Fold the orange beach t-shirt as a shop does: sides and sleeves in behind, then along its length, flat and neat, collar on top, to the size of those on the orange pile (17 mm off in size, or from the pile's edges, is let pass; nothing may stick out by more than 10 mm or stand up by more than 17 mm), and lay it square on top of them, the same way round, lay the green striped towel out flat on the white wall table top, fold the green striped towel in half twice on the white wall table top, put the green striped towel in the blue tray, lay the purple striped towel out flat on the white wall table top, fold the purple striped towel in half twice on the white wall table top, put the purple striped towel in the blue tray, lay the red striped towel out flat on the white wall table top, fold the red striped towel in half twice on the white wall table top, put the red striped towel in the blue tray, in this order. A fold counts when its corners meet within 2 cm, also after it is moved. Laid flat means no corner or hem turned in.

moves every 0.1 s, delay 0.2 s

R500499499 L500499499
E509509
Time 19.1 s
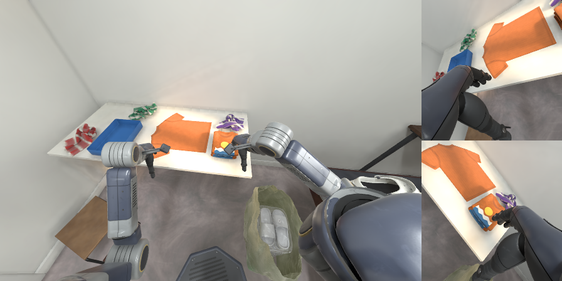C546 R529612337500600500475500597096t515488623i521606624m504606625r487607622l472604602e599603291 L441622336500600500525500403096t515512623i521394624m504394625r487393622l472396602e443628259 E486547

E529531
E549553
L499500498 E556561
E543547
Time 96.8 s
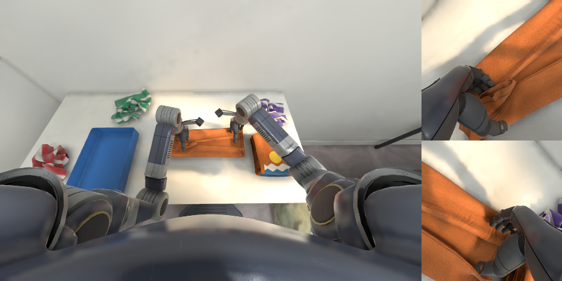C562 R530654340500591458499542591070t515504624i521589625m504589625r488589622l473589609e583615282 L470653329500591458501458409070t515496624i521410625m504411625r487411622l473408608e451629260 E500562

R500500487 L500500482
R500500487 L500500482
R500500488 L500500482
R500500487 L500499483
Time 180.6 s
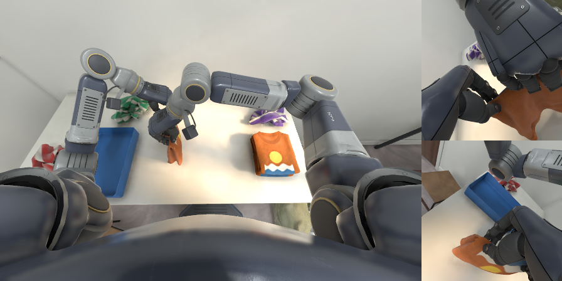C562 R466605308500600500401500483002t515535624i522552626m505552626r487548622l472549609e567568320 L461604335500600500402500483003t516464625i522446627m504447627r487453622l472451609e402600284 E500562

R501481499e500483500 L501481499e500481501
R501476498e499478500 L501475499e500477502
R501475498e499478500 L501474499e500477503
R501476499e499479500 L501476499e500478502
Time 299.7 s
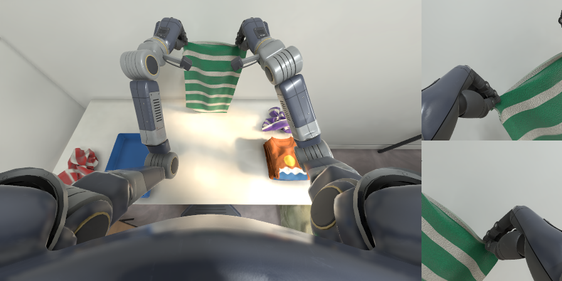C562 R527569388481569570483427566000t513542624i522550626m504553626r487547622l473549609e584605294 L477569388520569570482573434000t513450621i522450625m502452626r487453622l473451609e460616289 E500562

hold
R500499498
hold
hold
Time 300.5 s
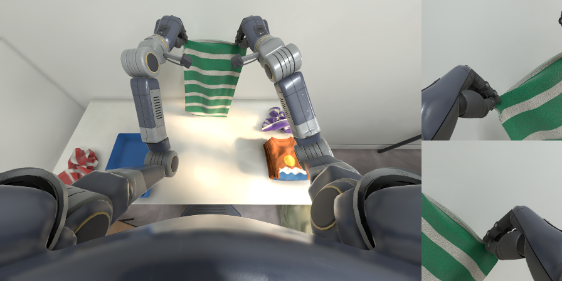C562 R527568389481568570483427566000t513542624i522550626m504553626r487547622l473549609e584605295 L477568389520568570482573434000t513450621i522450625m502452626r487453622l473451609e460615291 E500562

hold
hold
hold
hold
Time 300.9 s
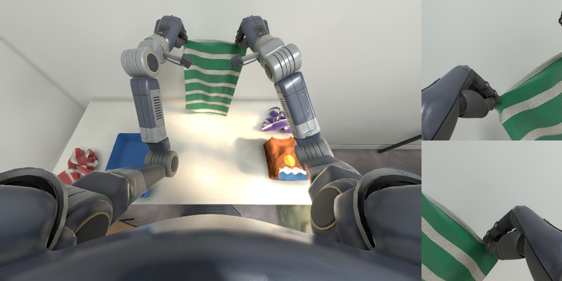C562 R527568389481568570483427566000t513542624i522550626m504553626r487547622l473549609e584605295 L477568389520568570482573434000t513450621i522450625m502452626r487453622l473451609e460615291 E500562

hold
hold
hold
hold
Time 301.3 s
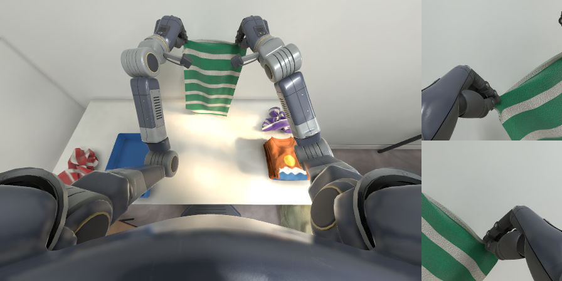C562 R527568389481568570483427566000t513542624i522550626m504553626r487547622l473549609e584605295 L477568389520568570482573434000t513450621i522450625m502452626r487453622l473451609e460615291 E500562

hold
hold
hold
hold
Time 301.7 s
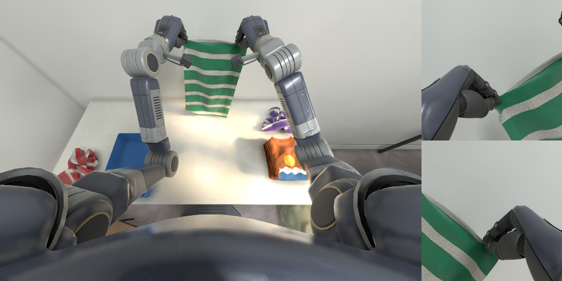C562 R527568389481568570483427566000t513542624i522550626m504553626r487547622l473549609e584605295 L477568389520568570482573434000t513450621i522450625m502452626r487453622l473451609e460615291 E500562

hold
hold
hold
hold
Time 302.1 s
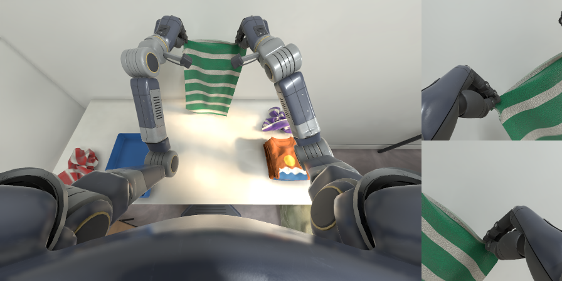C562 R527568389481568570483427566000t513542624i522550626m504553626r487547622l473549609e584605295 L477568389520568570482573434000t513450621i522450625m502452626r487453622l473451609e460615291 E500562

hold
hold
hold
hold
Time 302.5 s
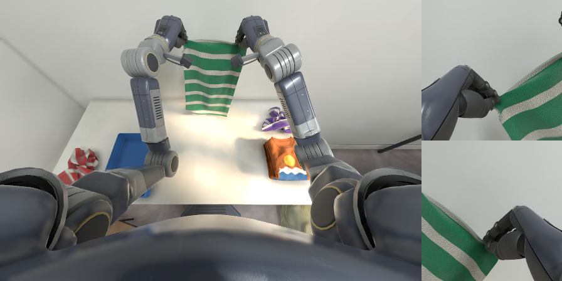C562 R527568389481568570483427566000t513542624i522550626m504553626r487547622l473549609e584605295 L477568389520568570482573434000t513450621i522450625m502452626r487453622l473451609e460615291 E500562

hold
hold
hold
hold
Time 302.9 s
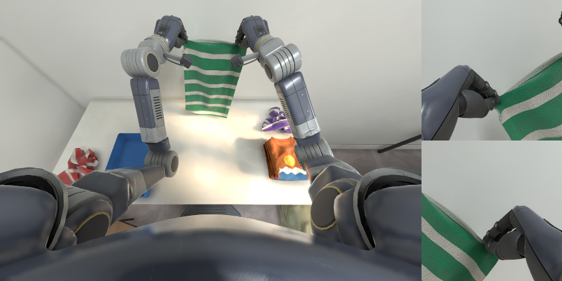C562 R527568389481568570483427566000t513542624i522550626m504553626r487547622l473549609e584605295 L477568389520568570482573434000t513450621i522450625m502452626r487453622l473451609e460615291 E500562

hold
hold
hold
hold
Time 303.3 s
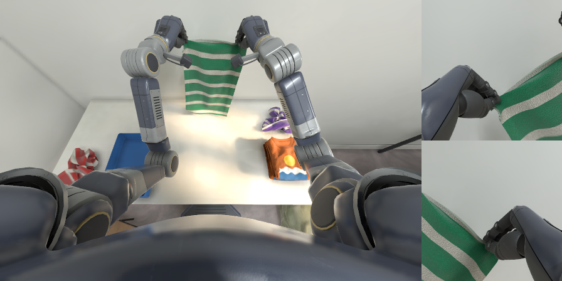C562 R527568389481568570483427566000t513542624i522550626m504553626r487547622l473549609e584605295 L477568389520568570482573434000t513450621i522450625m502452626r487453622l473451609e460615291 E500562

hold
hold
hold
hold
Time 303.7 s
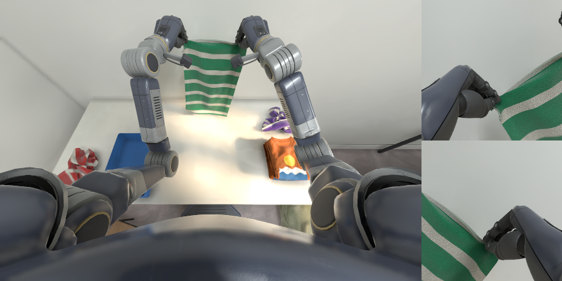C562 R527568389481568570483427566000t513542624i522550626m504553626r487547622l473549609e584605295 L477568389520568570482573434000t513450621i522450625m502452626r487453622l473451609e460615291 E500562

hold
hold
R500500498 L499500498
R499503494 L498502494501499500500
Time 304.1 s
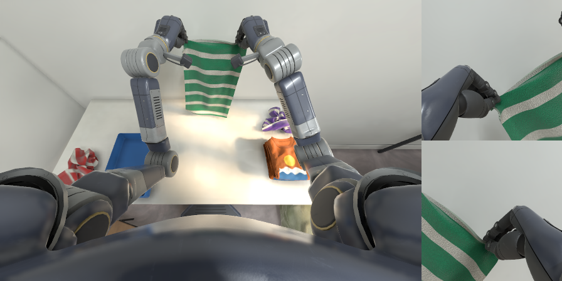C562 R527568389481568570483427566000t513542624i522550626m504553626r487547622l473549609e584605295 L477568389520568570482573434000t513450621i522450625m502452626r487453622l473451609e460615291 E500562

R498506489500502500500 L496506489500498500500
R497510484500503500500 L495510483500497500500
R496513479500503499500 L495513479500497500500
R497516476499503499500 L495517477499497501500
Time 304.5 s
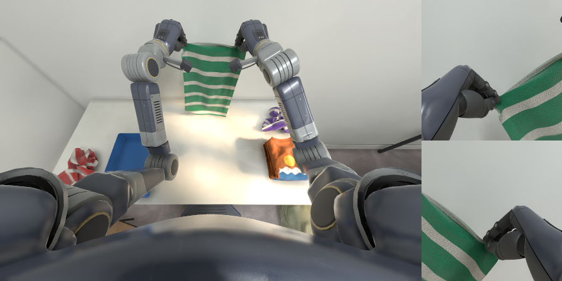C562 R526570386482568571484427567000t513542624i522550626m504553626r487547622l473549609e583607293 L476570386518568571483573434000t513450621i522450625m502452626r487453622l473451609e459616288 E500562

R498519475e495517478 L495520475
R499521475499501500500e496518474 L496521475498499500500
R500522476498501500500e493518471 L498522475
R501523476e491517469 L499523476498500501500
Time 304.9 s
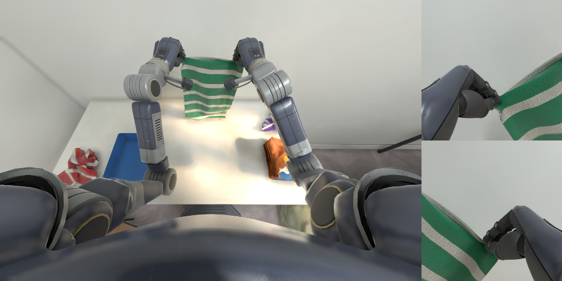C562 R525578376485569571486428568000t513542624i522550626m504553626r487547622l473549609e580614285 L475578377516569571485572433000t513450621i522450625m502452626r487453622l473451609e458622278 E500562

R501523476498500499500e489517467 L498523476498500501500
R501523477498500499500 L498524477498499500500
R500524478498500499500 L499524477498499500500
R500525478497500499500 L499524477497500501500
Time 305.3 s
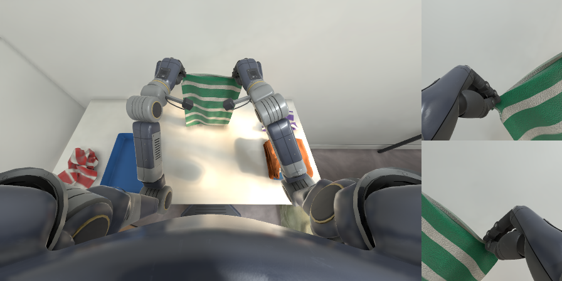C562 R525589366485571569486430570000t513542624i522550626m504553626r487547622l473549609e576622271 L474588367515571569484570431000t513450621i522450625m502452626r487453622l473451609e455628264 E500562

R501524477497500499500 L498524477497500501500
R501524477497500499500 L499525478497500501500
R501524478498501499500 L499525478
R500524478498501499500 L499525477498500500500
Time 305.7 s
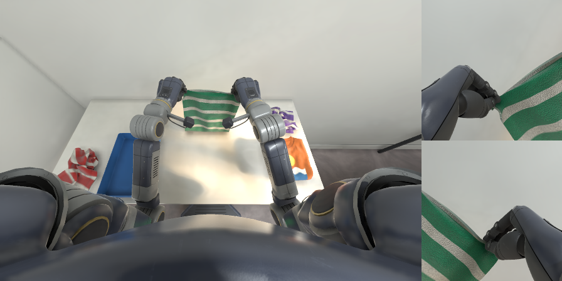C562 R525599357486574566485433572000t513542624i522550626m504553626r487547622l473549609e564629252 L474599357514574566484568428000t513450621i522450625m502452626r487453622l473451609e450630249 E500562

R500523478498500499500 L499525477497500500500
R501524477498500499500 L499524477497500501500
R502525477497500499500 L500524477497500501500
R503525477497500499500e496485465 L500524477
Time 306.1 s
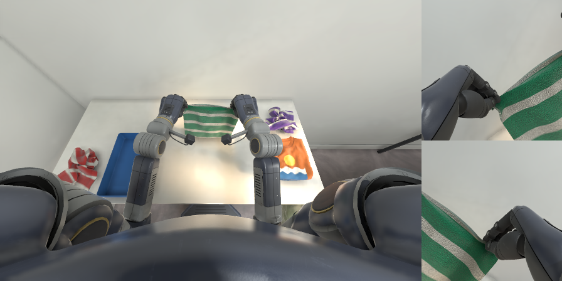C562 R525610348486576563485435575000t513542624i522550626m504553626r487547622l473549609e541626231 L474610348514576563484565426000t513450621i522450625m502452626r487453622l473451609e445628234 E500562

R502524477498501499500e505486467 L499525477498499501500
R502524477498501499500e503485469 L500525477497500501500
R502524477497500499500e502483471 L500524477497500501500
R501523478497500499500 L499524477497500501500
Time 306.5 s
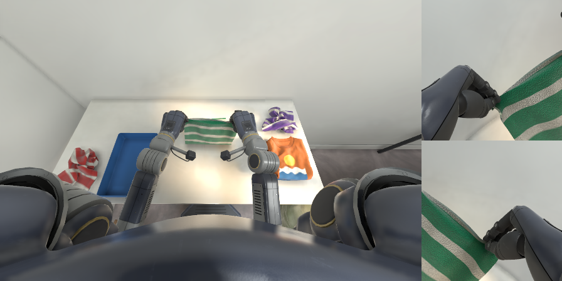C562 R525621338487579560484438577000t513542624i522550626m504553626r487547622l473549609e537619215 L474621338513578561483562423000t513450621i522450625m502452626r487453622l473451609e439623219 E500562

R501524478498501499500 L499525477497500500500
R502525477498501499500 L499526477497500500500
R502524477497500499500 L500525477497499501500
R502524478497500499500 L500524478497499501500
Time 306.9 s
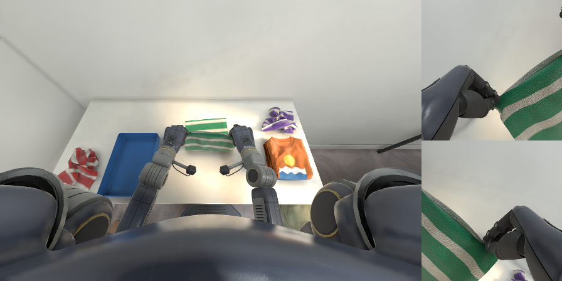C562 R525632328488581557484441579000t513542624i522550626m504553626r487547622l473549609e539612203 L474631329513581557483559421000t513450621i522450625m502452626r487453622l473451609e437616207 E500562

R502524478497501499500 L500525478497500501500
R501524478497501499500 L499526477497500501500
R501524478497500499500 L499525477497500501500
R501524478497500499500 L499525477497500501500
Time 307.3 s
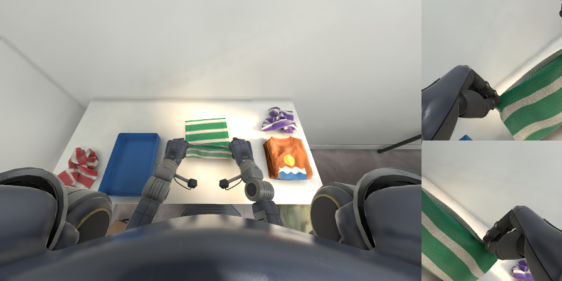C562 R525642318489584554483445582000t513542624i522550626m504553626r487547622l473549609e545606195 L474642319512583554482556419000t513450621i522450625m502452626r487453622l473451609e440609197 E500562

R501525478497501499500 L499525478496500501500
R501525478497501499500 L499525478496500501500
R501524479497500499500 L499525477497500500500
R501524478497500499500 L499525477497500500500
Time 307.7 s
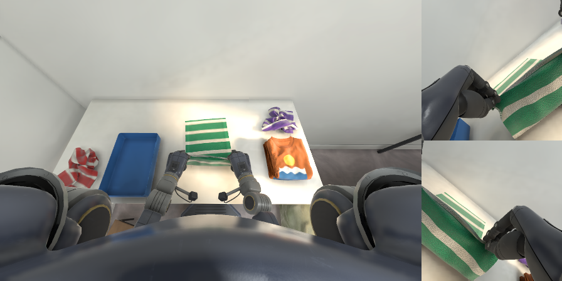C562 R524653309490586550483449584000t513542624i522550626m504553626r487547622l473549609e550601190 L474653309511586550481551416000t513450621i522450625m502452626r487453622l473451609e444602191 E500562

R501524478497500500500 L499525477496500501500
R501524478497501500500 L499525477496499501500
R501524478497501499500 L500524477497499501500
R501522478497500499500 L499522479497500501500
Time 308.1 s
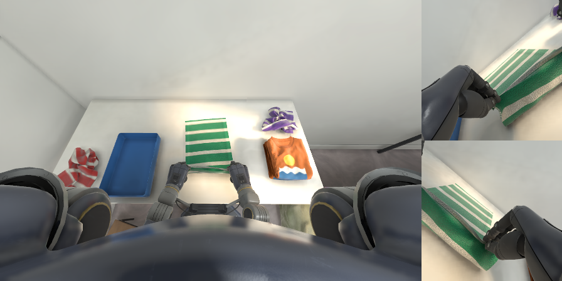C562 R524663299490588546482453586000t513542624i522550626m504553626r487547622l473549609e556597187 L474663299510588546481547414000t513449621i522450625m502452626r487453622l473451609e447597187 E500562

R501519480497500499500 L499519481497500501500
R501514485497501499500 L499515484
R501510490 L499511489498500500500
R501506495 L498506494
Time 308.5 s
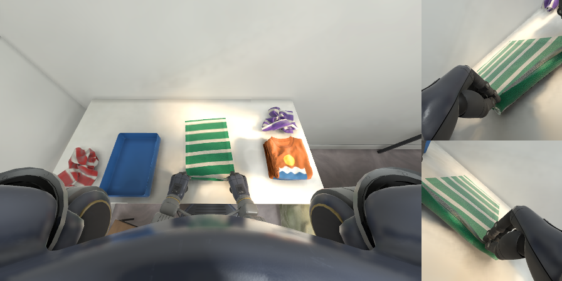C562 R524672290491590543482456588000t513543624i522550626m504553626r487547622l473549609e559595186 L474672290509590543481544412000t513449621i522450625m502452626r487453622l473451609e451593184 E500562

hold
hold
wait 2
R501500500 L499500499501500500500
R501500500502500500500 L499499498503500500500
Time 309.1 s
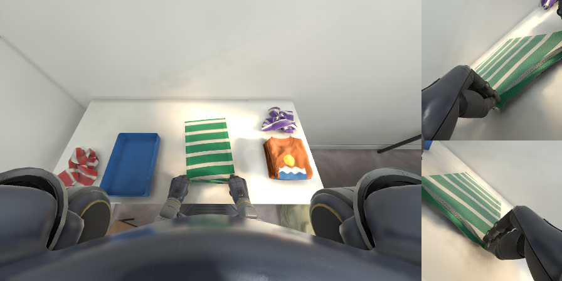C562 R524674287491590542482457589000t513543624i522550626m504553626r487547622l473549609e559594185 L474674288510590542481543412000t513449621i522450625m502452626r487453622l473451609e451593184 E500562

R501499499503500501500 L499498497504499500500
R502499498504500501500 L499497496505499499500
R502499498505501501500 L499496495507500498500
R501499498505501501500 L499496495508500498500
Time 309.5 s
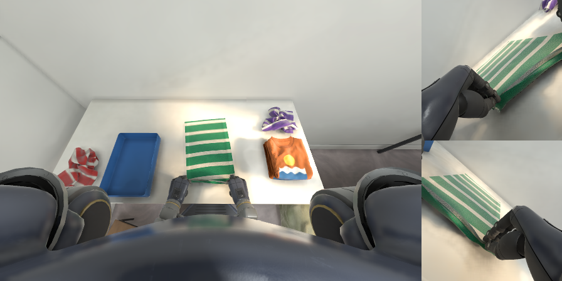C562 R524673287490589544482455587000t513543624i522550626m504553626r487547622l473549609e561594185 L474673287510589545481546413000t513449621i522450625m502452626r487453622l473451609e453592183 E500562

R501499498505500500500 L498496495507500499500
R501499499504500500500 L498496495506500499500e506497499
R501499499503501501500 L499497496505499499500
R501499500503501501500 L499498498504499499500
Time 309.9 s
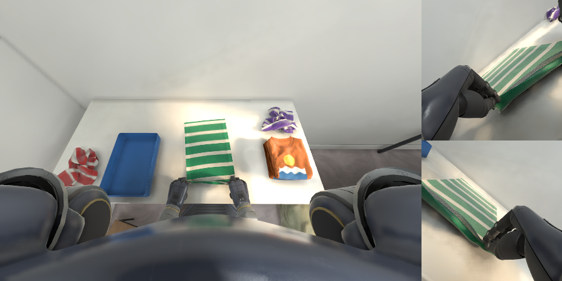C562 R524673286489586550482449584000t513543624i522550626m504553626r487547622l473549609e564594186 L474671286512583555482556419000t513449621i522451625m502452626r487453622l473451609e454590183 E500562

R501500500e506502502
Re504502502
hold
hold
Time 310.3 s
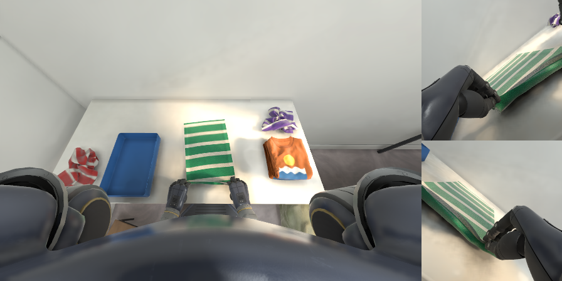C562 R524672286489584554483445582000t513543624i522550626m504553626r487547622l473549609e566595187 L474669284513580559483561422000t513450621i522451625m502452626r487453622l473451609e456589183 E500562

L498500500t506478487i497518492m503509495r500497500l499498500
Lt503498497i499501498m502496498r500492500l497489501
L499500499t502522503i500484501m501481500r499474502l498478501
L499500499t501531503i500480500m500476499r499476500l500478500
L499499499t500531503i499480499m501480499r501483499l501487499
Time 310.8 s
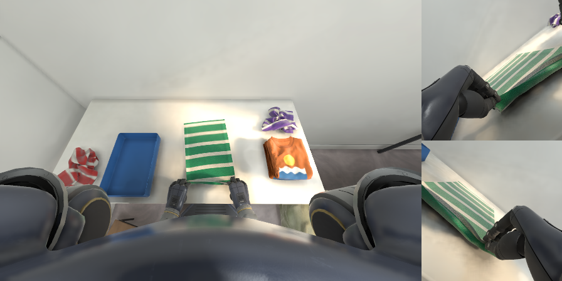C562 R524672286489584554483445582000t513543624i522550626m504553626r487547622l473549609e567595187 L474669284513580559483561422000t514449621i523449626m503450626r487450622l471448610e455589182 E500562

L500498499t500515501i499488499m501490500l501492499
L500497498t500504500m501497500l501496499
L500496498i500499500
L500494498t500499500l501499500
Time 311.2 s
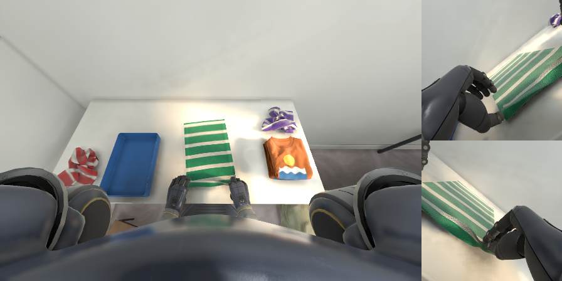C562 R525672286489584554483445582000t513543624i522550626m504553626r487547622l473549609e567595187 L474669284513580559483561422040t515481624i521427625m504426625r488426622l471426609e456589182 E500562

L500492498
L500491499
L500490500
L500488502
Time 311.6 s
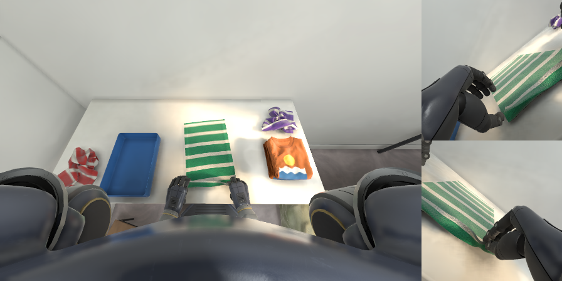C562 R525672286489584554483445582000t513543624i522550626m504553626r487547622l473549609e566595187 L474666283513580559483561422040t515481624i521426625m504426625r488425622l472423609e455586181 E500562

L500488502
L500492502
hold
hold
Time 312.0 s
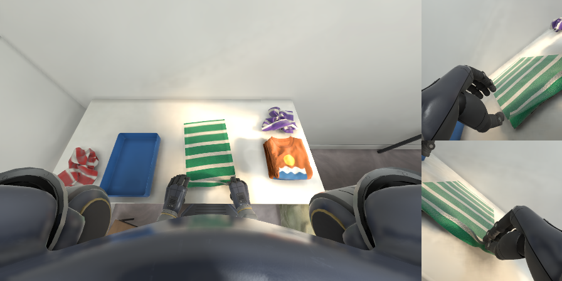C562 R525672286489584554483445582000t513543624i522550626m504553626r487547622l473549609e566595187 L473661283513580559483560422040t515481624i521426625m504426625r488425622l472423609e455583179 E500562

L500500500
hold
hold
L500500501
L500501502
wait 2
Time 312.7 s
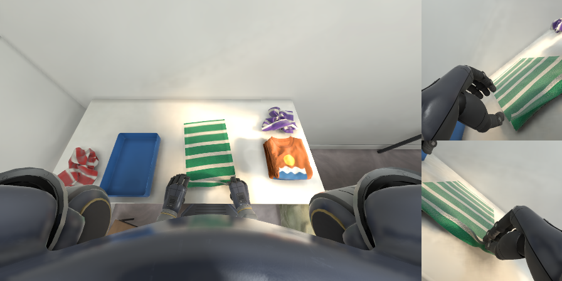C562 R525672286489584554483445582000t513543624i522550626m504553626r487547622l473549609e566595187 L474660283513580559483560422040t515481624i521426625m504426625r488425622l472423609e455582179 E500562

hold
Le504499500
Le513499501
Le519498501
Le521498502
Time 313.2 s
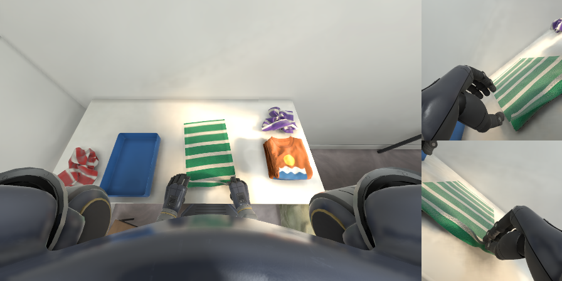C562 R525672286489584554483445582000t513543624i522550626m504553626r487547622l473549609e567595187 L474661283513580559483561422040t515481624i521426625m504426625r488425622l472423609e455583179 E500562

L500499501499500500500t500494500i500505500m500505500r500506500l500506500e520497503
L501499502497499500500t500488500i500511500m500511500r500512500l500512500
L501500504495497501500t500489500i500511500m500511500r500512500l500512500
L502500507493496501500t500496499i499502500m500501500r500505500l500504500
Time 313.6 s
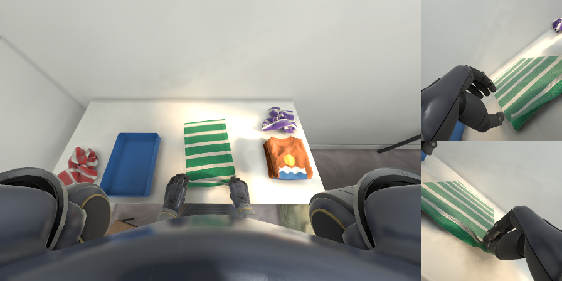C562 R525672286489584554483445582000t513543624i522550626m504553626r487547622l473549609e566595187 L474660283512580559483560422037t515479624i521427625m504427625r488426622l472425609e464582180 E500562

L502500508491494501500t500501500i500501500m500501500r500501500l500501500
L503501509489494502500t500498500i500502500r500502500l500501500
L504502509487494502500t501483495i500510497m500506498
L504503510487493501500t499500500i500501500m500501500r500501500
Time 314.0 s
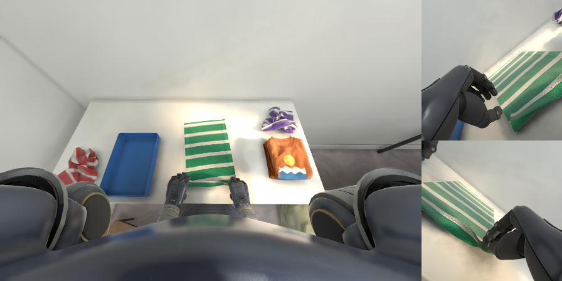C562 R525672286489584554483445582000t513543624i522550626m504553626r487547622l473549609e567595187 L474661285508586551487551415021t515471624i521435625m504434625r488437622l472435609e468580181 E500562

L503503509487493501500t500498499i500501500m500501500
L503504509487494501500t501488496i499506498m500503499
L503506508487494500500t500503501i500498500m500499500
L503510509486494500500t501494498i500504499m500502499e495525511
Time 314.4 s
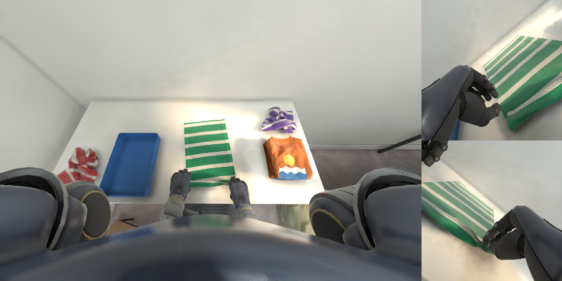C562 R525672286489584554483445582000t513543624i522550626m504553626r487547622l473549609e566595187 L476662289502594534495534406012t515465623i521439625m504437625r488438622l472436609e470582182 E500562

L503515508485494500500t499509503i500495502m500498501e492531514
L502519507487494500500t501494499i500502500m500501500e496529516
L502521505489496499500t502484494i500507497m500504499e500524516
L501520503492498499500t500506502i500498501m500501501e500518513
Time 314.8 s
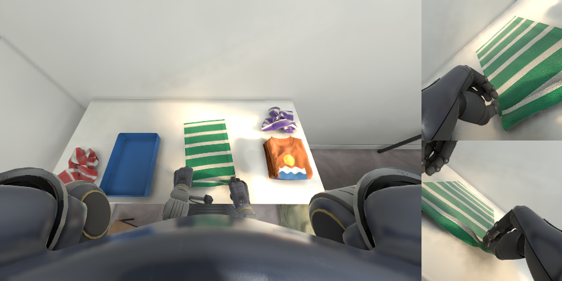C562 R525672286489584554483445582000t513543624i522550626m504553626r487547622l473549609e566595187 L477667292499599513504513401005t516460622i521442624m504439624r488438622l472436609e468592187 E500562

L500517501495499500500
L500514500498500500500
L500509501i500499500
L499505500
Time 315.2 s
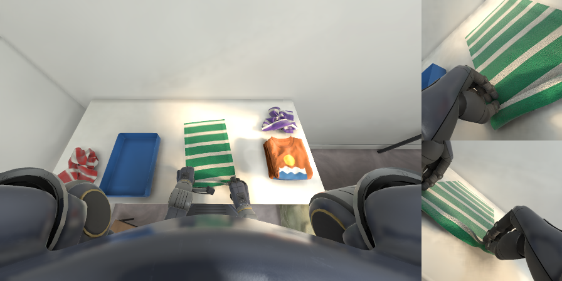C562 R525672286489584554483445582000t513543624i522550626m504553626r487547622l473549609e566595186 L478675292500600501509501400007t516463623i521440625m504440625r488438622l472436609e469600192 E500562

Lt500502500
hold
Lt500503501m500499500
Lt500510501i500494500m500492500r500494500l500494500
L500504497t500521501i500485501m500483500r500487500l500488500
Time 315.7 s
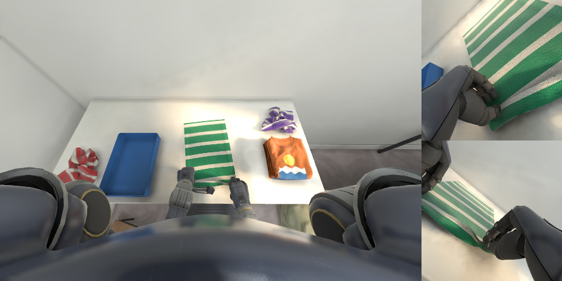C562 R525672286489584554483445582000t513543624i522550626m504553626r487547622l473549609e566595187 L478677293500600501508501400011t515466624i521439625m504440625r488438622l472436609e468601193 E500562

L500504495t500533499i500477500m500478499r500482500l500481500
L500504493t501543497i500469498m500465497r500477500l500480499
L500504493t501543495i500470497m500467496l501484498
L500504493t501533494i500479497m500488500r500487499
